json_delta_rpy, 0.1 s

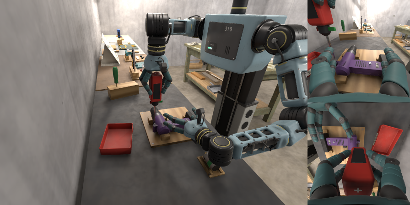R 483 75 231, 0 -3 -100, 99 -15 0, 33, tips 19 -25 130, 19 24 130, -19 24 130, -19 -27 130. L 394 133 115, -4 -100 -9, -100 4 -3, 112, tips 19 66 131, 19 -66 131, -19 -66 131, -19 66 131. Base. Camera 727 577 489, -37 -79 -49, -91 42 1

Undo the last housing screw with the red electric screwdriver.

{"right": {"grip": 0.16}, "left": {"position": {"x": 20.2, "y": 0.8, "z": 7.1}, "rotation": {"roll": 1.4, "pitch": 0.7, "yaw": -1.4}}}
